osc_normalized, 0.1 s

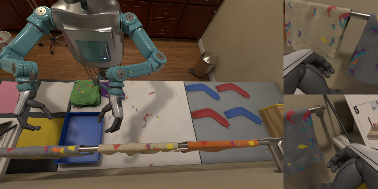R 667 -104 359, 51 62 -59, 77 -63 0, 39, tips 15 20 124, 21 74 125, 4 74 125. L 680 142 354, 53 -59 -61, -74 -67 0, 40, tips 15 -19 124, 21 -75 125, 4 -74 126. Base. Camera 809 250 905, -45 9 -89, 3 100 9

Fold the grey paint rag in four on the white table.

[0.034, 0.002, 0.022, 0.009, -0.005, -0.050, 0.18, 0.000, 0.000, 0.000, 0.000, 0.000, 0.000, 0.000, 0.000, 0.000, 0.033, -0.021, 0.022, -0.011, -0.011, 0.035, 0.16, 0.000, 0.000, 0.000, 0.000, 0.000, 0.000, 0.000, 0.000, 0.000, 0.000, 0.000, 0.000]
